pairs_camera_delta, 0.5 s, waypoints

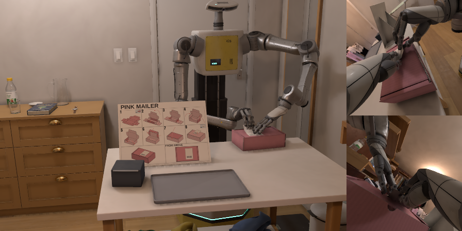R 410 50 1909, 15 69 -70, 6 -72 -69, 0, tips 17 43 134, 26 55 135, 7 56 135, -12 52 130. L 524 93 1912, 3 97 25, 92 -13 37, 42, tips 30 -104 102, 29 -157 102, 5 -169 106, -19 -157 105. Base. Camera 633, -2 -97 -25

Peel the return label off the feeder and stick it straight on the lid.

R: position x=+0 y=+0 z=+0 rotation rx=+0.0 ry=-0.1 rz=+0.0 thumb thumb_x=-6 thumb_y=+15 thumb_z=-5 index index_x=-4 index_y=-9 index_z=-4 middle middle_x=-1 middle_y=-4 middle_z=-2 ring ring_x=+0 ring_y=+0 ring_z=+0 | L: position x=+5 y=+4 z=+4 rotation rx=+1.0 ry=+0.3 rz=-1.7 grip=-15 thumb thumb_x=+0 thumb_y=-1 thumb_z=+0 index index_x=+0 index_y=+5 index_z=+6 middle middle_x=-1 middle_y=+9 middle_z=+10 ring ring_x=+0 ring_y=+1 ring_z=+2 | base forward=+0 left=+0 turn_left=+0.0
